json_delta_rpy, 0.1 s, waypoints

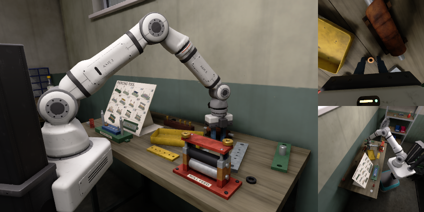R 354 -531 17, 0 0 -100, 42 -91 0, 33. Base. Camera -494 -453 402, 95 20 -25, 20 -98 -5

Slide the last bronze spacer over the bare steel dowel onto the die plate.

{"arm": {"position": {"x": 0.3, "y": -0.4, "z": -3.8}, "rotation": {"roll": -0.3, "pitch": -0.5, "yaw": -0.2}}, "base": {"forward": 0.3, "left": 0.0, "turn_left": 0.0}}
